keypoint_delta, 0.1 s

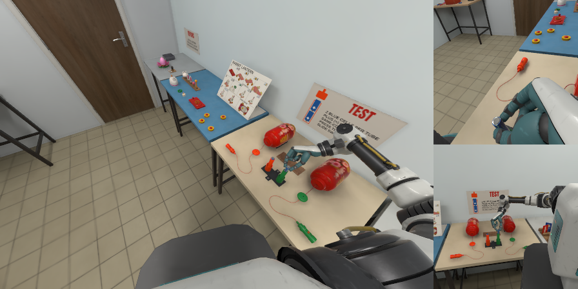R 320 551 348, -51 72 -47, -66 2 75, 3, tips 15 34 125, 16 59 125, 7 45 66, -10 42 58, -21 41 53. Base. Camera 691, 0 75 66, 100 0 0

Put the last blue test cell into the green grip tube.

R509514509484481491490481485t500505499i500495499m500500500r500500500l500500500 B500500500
